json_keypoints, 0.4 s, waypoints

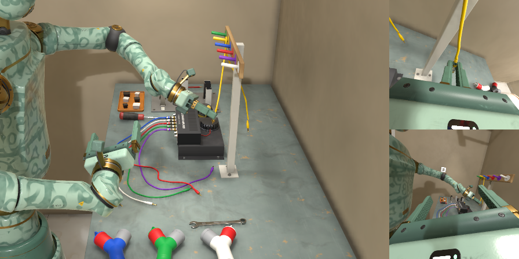R 389 -258 1136, 7 96 26, 91 -17 39, 110. L 671 93 1016, 86 -35 -38, -21 -91 35, 10. Base. Camera 506 -1424 1759, 6 88 -46, 100 -5 3
{"right": {"points": [380.9, -373.1, 1104.6, 330.1, -246.6, 1110.5, 448.0, -268.4, 1160.7]}, "left": {"points": [567.8, 134.5, 1062.4, 667.5, 79.5, 1021.6, 673.7, 106.7, 1011.2]}, "base": [0.0, 0.0, 0.000]}

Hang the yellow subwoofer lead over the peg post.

{"right": {"points": [380.8, -372.7, 1104.7, 330.0, -246.2, 1110.7, 447.9, -267.9, 1160.8]}, "left": {"points": [568.3, 197.5, 1013.3, 668.4, 148.4, 967.8, 672.8, 167.0, 961.8]}, "base": [0.0, -0.1, 0.000]}
